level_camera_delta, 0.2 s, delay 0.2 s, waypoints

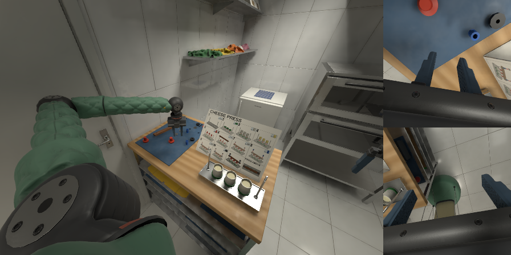R 568 341 219, 0 100 0, 74 0 -67, 110. L -91 512 668, 0 100 -1, 100 0 7, 36. Base. Head 42 34. Camera 1542, 0 57 82, 100 0 0

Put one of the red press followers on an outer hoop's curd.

R499501501500500500500 L441529558501501500500 B499500500 E499500
